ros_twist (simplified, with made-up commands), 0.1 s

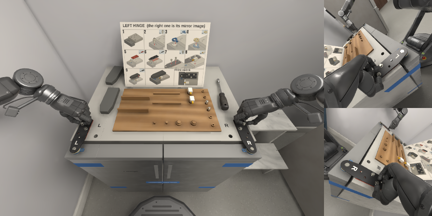R 436 -339 7, -1 4 -100, 10 99 4, 7, tips 18 32 107, 18 63 108, 6 44 72, -10 41 63, -22 40 58. L 437 332 6, -1 -3 -100, 14 99 -3, 7, tips 18 -32 106, 18 -62 108, 7 -44 74, -10 -40 64, -21 -39 59. Base. Head 0 43. Camera 129 0 466, 65 0 -76, 0 -100 0

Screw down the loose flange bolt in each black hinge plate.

right_twist: {linear: {x: -0.013, y: 0.006, z: -0.007}, angular: {x: 0.00, y: -0.01, z: 1.70}}
right_gripper: {position: 0.002}
right_thumb: {thumb_x: 0.000, thumb_y: 0.038, thumb_z: 0.002}
right_index: {index_x: 0.011, index_y: -0.049, index_z: 0.000}
right_middle: {middle_x: 0.000, middle_y: 0.000, middle_z: 0.000}
right_ring: {ring_x: 0.000, ring_y: 0.000, ring_z: 0.000}
right_little: {little_x: 0.000, little_y: 0.000, little_z: 0.000}
left_twist: {linear: {x: -0.003, y: 0.007, z: -0.005}, angular: {x: -0.07, y: -0.02, z: 1.77}}
left_gripper: {position: 0.002}
left_thumb: {thumb_x: 0.002, thumb_y: -0.040, thumb_z: 0.000}
left_index: {index_x: 0.010, index_y: 0.040, index_z: 0.000}
left_middle: {middle_x: 0.000, middle_y: 0.000, middle_z: 0.000}
left_ring: {ring_x: 0.000, ring_y: 0.000, ring_z: 0.000}
left_little: {little_x: 0.000, little_y: 0.000, little_z: 0.000}
cmd_vel: {linear: {x: 0.000, y: 0.000}, angular: {z: 0.00}}
head: {pan: 0.00, tilt: 0.00}
